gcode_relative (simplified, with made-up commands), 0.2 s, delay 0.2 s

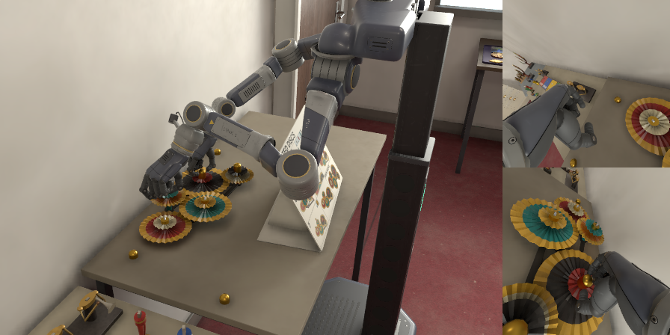R 533 114 849, 0 0 -100, 42 91 -1, 19, tips 17 23 106, 17 70 108, 7 44 73, -10 40 65, -21 39 59. L 443 481 1003, -1 0 -100, -54 -84 0, 19, tips 16 -23 107, 17 -71 108, 6 -43 74, -10 -40 66, -21 -39 59. Base. Camera -201 1402 1735, 34 -79 -50, -92 -40 0

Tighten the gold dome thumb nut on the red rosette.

T1 G91 G1 X0.5 Y0.5 Z0.0 A-0.3 B0.3 C12.8 S19.0
